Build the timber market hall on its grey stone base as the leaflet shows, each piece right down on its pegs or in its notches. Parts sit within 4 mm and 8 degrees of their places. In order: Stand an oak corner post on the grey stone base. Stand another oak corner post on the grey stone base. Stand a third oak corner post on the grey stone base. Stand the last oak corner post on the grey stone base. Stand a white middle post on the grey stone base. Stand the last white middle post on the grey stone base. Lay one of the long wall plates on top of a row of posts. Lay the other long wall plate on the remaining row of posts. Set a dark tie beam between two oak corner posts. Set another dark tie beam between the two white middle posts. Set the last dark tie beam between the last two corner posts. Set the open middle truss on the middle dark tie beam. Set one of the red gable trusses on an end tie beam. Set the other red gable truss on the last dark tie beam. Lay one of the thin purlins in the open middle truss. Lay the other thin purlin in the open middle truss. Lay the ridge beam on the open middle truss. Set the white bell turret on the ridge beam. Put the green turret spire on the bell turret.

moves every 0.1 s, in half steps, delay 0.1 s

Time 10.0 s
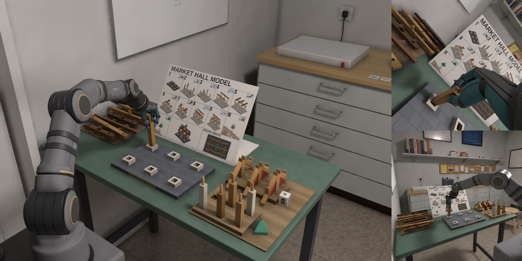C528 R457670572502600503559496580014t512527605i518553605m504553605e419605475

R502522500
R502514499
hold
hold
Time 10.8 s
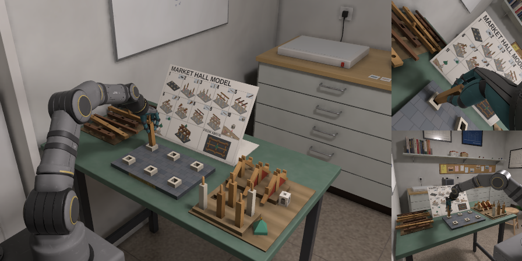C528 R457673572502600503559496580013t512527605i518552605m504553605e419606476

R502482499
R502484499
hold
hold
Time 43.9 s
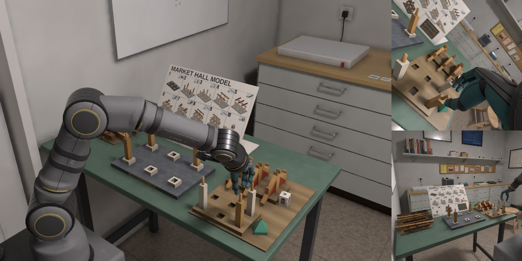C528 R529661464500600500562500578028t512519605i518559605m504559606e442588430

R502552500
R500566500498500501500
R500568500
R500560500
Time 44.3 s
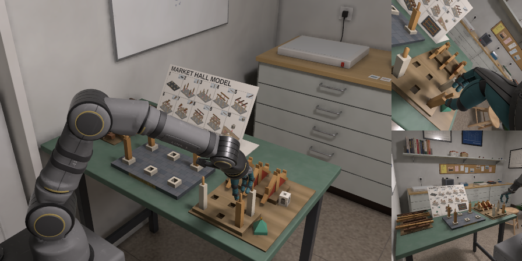C528 R529667464500600500562500578028t512519605i518559605m504559606e445589430

R500544500
R500528500
hold
hold
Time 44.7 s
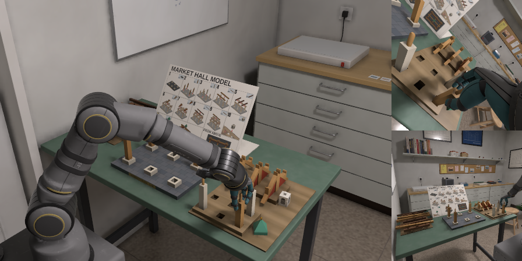C528 R529675464500600499562501578028t512519605i518559605m504559606e448591431

hold
hold
R500502500t500505499i500497500m499496499
R500502500502500500500t500508499i500495500m499494499
Rt500507500i500495500
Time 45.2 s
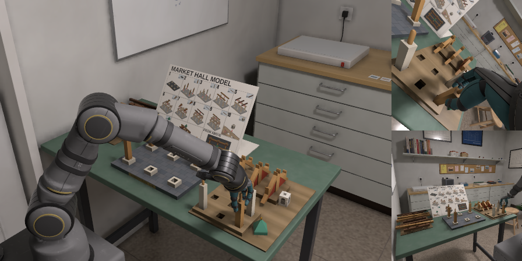C528 R529676464500600499562501578027t512519605i518559605m504559606e448591431

Ri500495500m500495500
Rt500504500i500495500m500495500
R502500500t500501500i500498500m501500500
Rt501506498i500498499m500500499
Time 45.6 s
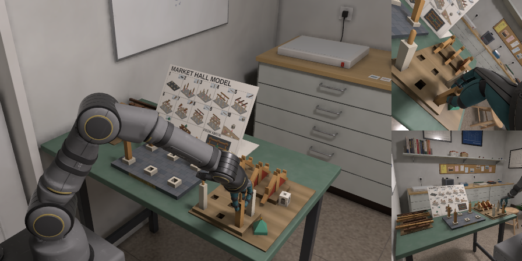C528 R529676464500600500562500578015t512525605i518553606m503553605e448591430

R502498500t501510497i500496498m500499499
R500488500t501512496i499494498m500497499
R500474500i499493498m500496499
R500454500
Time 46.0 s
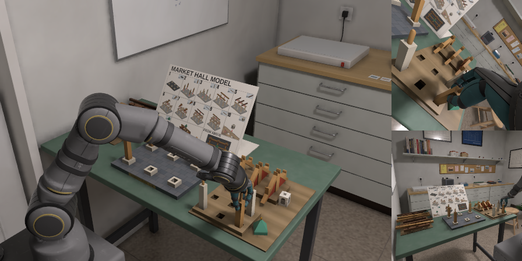C528 R529676464499600500562500578014t513527604i518554605m503554605e448591430

R500436500i500492498m500495498
R499410504
R494388509
R480376522
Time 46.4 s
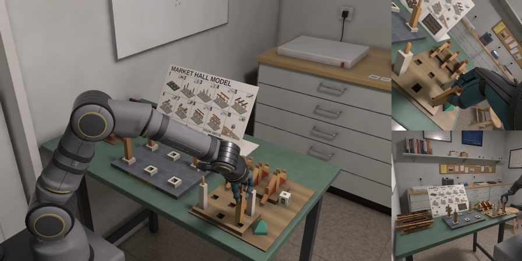C528 R529667464500600500562500578014t513527604i518553605m503553605e445589430

R463378540
R441392563500502500500
R423412582
R412436595
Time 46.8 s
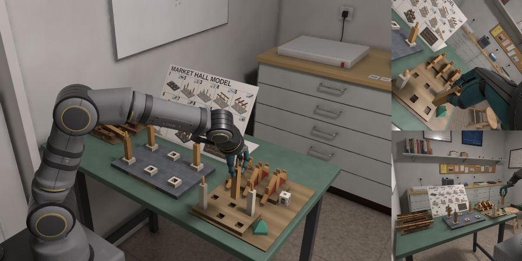C528 R525649469500600500563500578013t513527604i518553605m503553605e436585430

R404456601
R401472607
R398486608
R398498608
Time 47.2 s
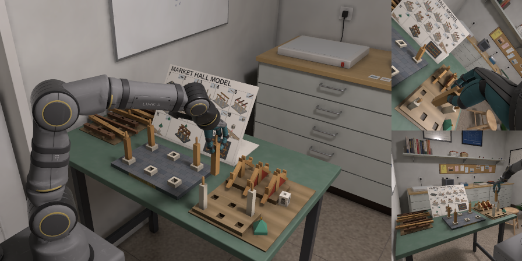C528 R510640484500600500563500577013t513527604i518553605m503553605e425583430

R398510608
R401524605
R404544601
R418570588
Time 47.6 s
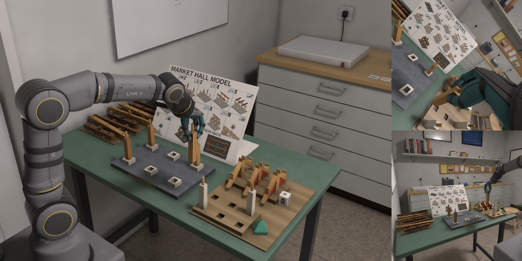C528 R494641501500600500563500578013t513527604i518553605m503553605e420582430

R432594573
R455608548
R472608528
R489588512
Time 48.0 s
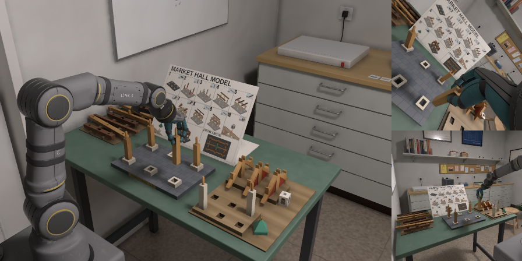C528 R483653513500600500563500577014t513527604i518553605m503553605e422583433

R495564505
R500538502
R500520500
R502510499
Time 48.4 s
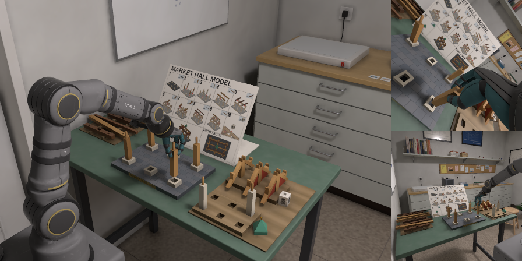C528 R481665515500600500563500578013t513527604i518553605m503553605e425584436

hold
hold
hold
R500500500
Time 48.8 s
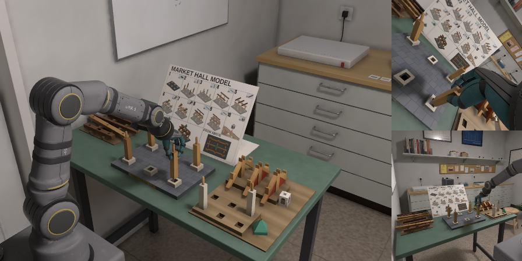C528 R481667515500600500563500578013t513527604i518553605m503553605e426584437

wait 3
R500504498502496499500
R501508496505494497500
R501512496505494497500
R500514498
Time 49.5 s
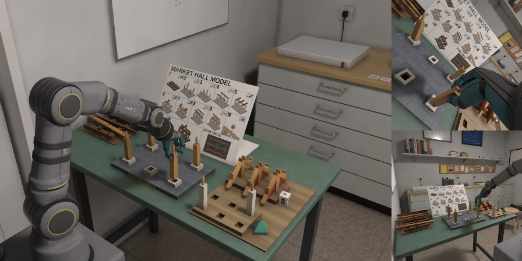C528 R481667515500600501562499579013t513527604i518553605m503553605e426584436

R500516500
R500516500
R502520500
R502524500
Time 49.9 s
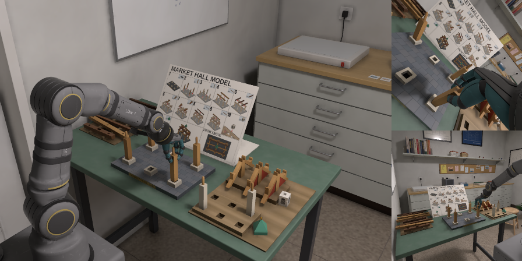C528 R481670514501600502561498579013t513527604i518553605m503553605e426584437

R502522500
R500518500
hold
R500506498
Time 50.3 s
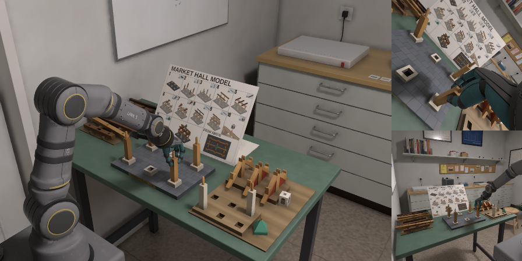C528 R481673515501600502561497579013t513527604i518553605m503553605e428584438

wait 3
Rt500505499i500496499m500498499
R502500500t500499500i500499500m500499500
Ri500501500m500501500
Rt500499500i500502500m500502500
Rt500499500i500503500m500503500
